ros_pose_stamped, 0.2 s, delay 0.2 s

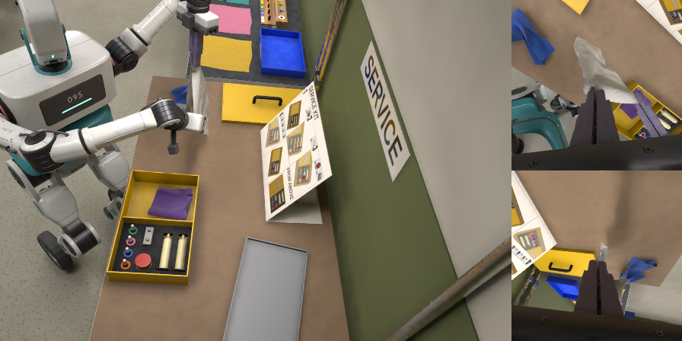R 429 220 218, -23 62 -75, -88 -47 -12, 2. L 325 317 358, 7 -11 -99, 100 -5 7, 2. Base. Camera 1078 -420 1131, -34 54 -77, 75 65 13
right_pose: {position: {x: 0.4288, y: 0.2200, z: 0.2184}, orientation: {x: -0.813, y: 0.464, z: 0.268, w: 0.227}}
right_gripper: {position: 0.0018}
left_pose: {position: {x: 0.3255, y: 0.3168, z: 0.3579}, orientation: {x: 0.724, y: 0.687, z: -0.013, w: 0.062}}
left_gripper: {position: 0.0020}
base: {forward: 0.0000, left: 0.0000, turn_left: 0.000}

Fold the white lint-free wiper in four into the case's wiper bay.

right_pose: {position: {x: 0.4291, y: 0.2000, z: 0.2412}, orientation: {x: -0.859, y: 0.448, z: 0.151, w: 0.193}}
right_gripper: {position: 0.0000}
left_pose: {position: {x: 0.3088, y: 0.3248, z: 0.3337}, orientation: {x: 0.810, y: 0.582, z: -0.015, w: 0.069}}
left_gripper: {position: 0.0000}
base: {forward: 0.0000, left: 0.0001, turn_left: 0.000}
